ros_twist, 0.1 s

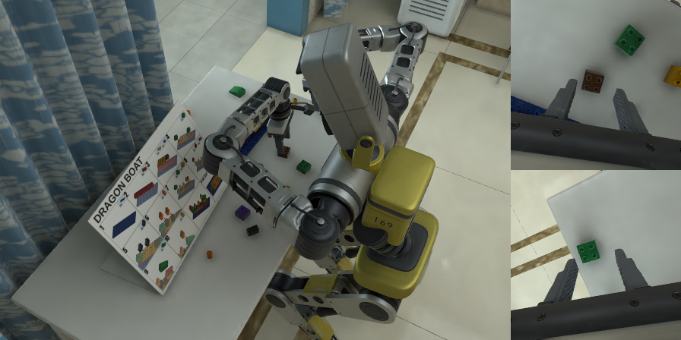R 274 -358 60, -25 2 -97, 16 99 -2, 53. L 307 -146 59, -13 -2 -99, -19 98 0, 53. Base. Camera -128 811 1274, 30 -54 -79, -88 -48 0

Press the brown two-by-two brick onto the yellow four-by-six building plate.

right_twist: {linear: {x: -0.030, y: -0.030, z: -0.037}, angular: {x: 0.03, y: 0.02, z: 0.25}}
right_gripper: {position: 0.053}
left_twist: {linear: {x: -0.007, y: -0.006, z: -0.047}, angular: {x: -0.04, y: 0.04, z: -0.10}}
left_gripper: {position: 0.053}
cmd_vel: {linear: {x: 0.000, y: 0.000}, angular: {z: 0.00}}
